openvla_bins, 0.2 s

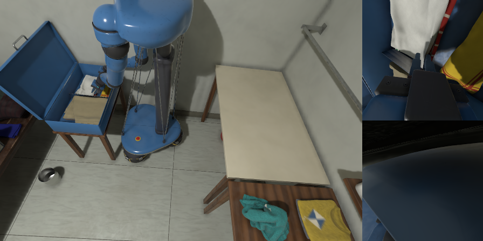R -722 -380 1620, -65 42 63, 76 40 51, 14. L -735 -243 1521, -65 42 63, 76 41 51, 14. Base. Camera 1215, 10 -58 -81

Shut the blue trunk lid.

132 128 127 128 128 128 39 132 127 127 128 128 128 39 128 128 128
